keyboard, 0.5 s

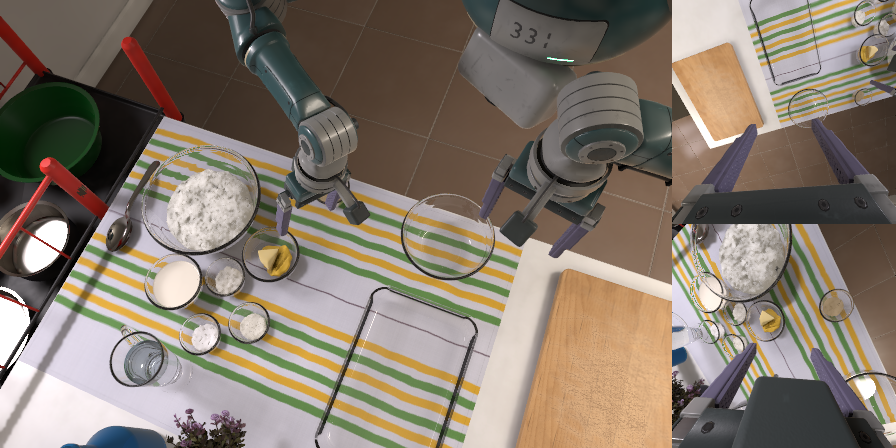R -109 795 345, -23 97 -3, 81 21 54, 80. L 171 616 242, -3 100 -1, -83 -2 56, 80. Camera 970, -7 92 38, 100 8 0

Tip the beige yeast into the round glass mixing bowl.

R> d41 f59 w71 i12 q37 j11
